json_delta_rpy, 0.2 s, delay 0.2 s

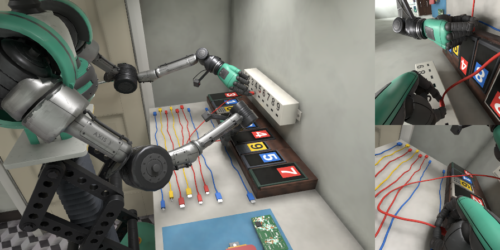R 489 6 881, -11 12 -99, 24 97 9, 0, tips 18 39 106, 20 53 109, 6 44 65, -10 42 58, -21 40 53. L 628 104 1017, 82 -16 -55, 17 98 -3, 2, tips 16 -35 124, 18 -59 126, 7 -45 63, -10 -43 56, -22 -42 51. Base. Camera 214 -686 1418, 18 83 -52, 97 -25 -6

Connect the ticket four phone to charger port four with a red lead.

{"right": {"thumb": {"thumb_x": 0.1, "thumb_y": 1.0, "thumb_z": -0.5}, "index": {"index_x": -0.3, "index_y": -1.3, "index_z": -1.1}}, "left": {"position": {"x": 0.5, "y": -0.1, "z": 0.0}, "grip": 0.00}}
